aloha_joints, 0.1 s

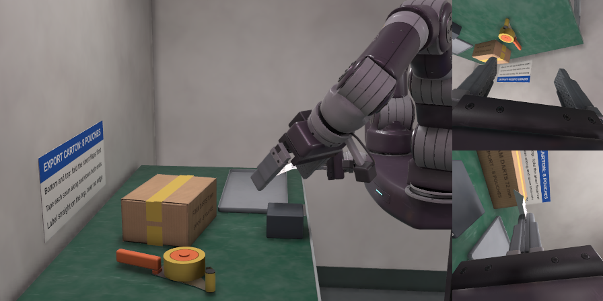R joints 92 23 73 106 -85 -86 68, 276 -354 204, 99 -9 -10, 10 0 99, 0. L joints 56 27 12 75 -138 -84 62, 415 452 403, 44 -54 -71, 77 64 0, 94. Torso joints 732. Base. Camera 503 1359 658, 1 -97 -23, -100 -1 0
[0.982, 0.473, 0.202, 1.306, -2.401, -1.474, 1.082, 1.00, 1.602, 0.398, 1.277, 1.852, -1.476, -1.497, 1.181, 0.00, 0.732, 0.000, 0.000, 0.000]

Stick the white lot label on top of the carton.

[0.984, 0.476, 0.202, 1.303, -2.402, -1.475, 1.081, 1.00, 1.604, 0.396, 1.279, 1.854, -1.478, -1.497, 1.178, 0.00, 0.732, 0.038, -0.040, 0.003]
